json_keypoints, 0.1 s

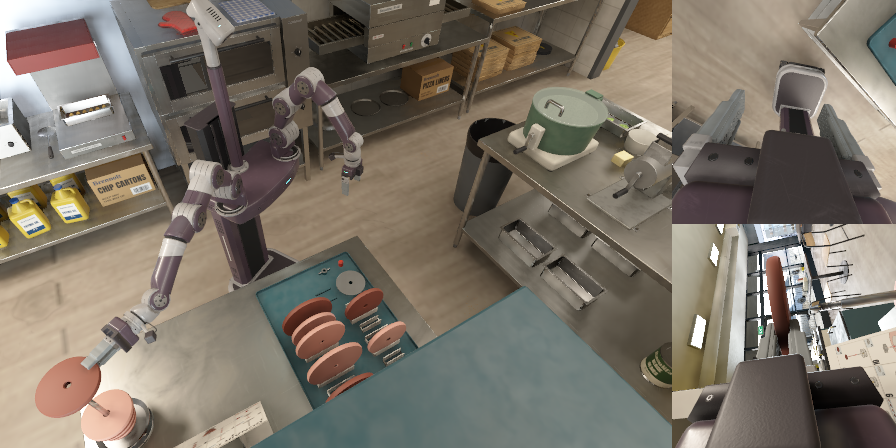R 218 -902 379, 0 -100 -1, -2 1 -100, 16. L 397 186 229, 0 0 -100, 0 -100 0, 94. Base. Camera 982 -943 1398, -34 57 -75, 86 50 0
{"right": {"points": [218.0, -782.2, 379.7, 218.4, -902.3, 396.6, 217.8, -902.0, 360.8]}, "left": {"points": [397.4, 185.8, 349.0, 397.1, 128.9, 229.0, 397.1, 242.9, 229.1]}, "base": [0.0, 0.0, 0.000]}

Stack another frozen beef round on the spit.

{"right": {"points": [217.7, -782.0, 361.7, 217.8, -902.0, 371.9, 217.7, -902.0, 351.9]}, "left": {"points": [397.6, 186.3, 348.8, 397.4, 129.3, 228.8, 397.4, 243.3, 228.9]}, "base": [0.0, -0.2, 0.000]}
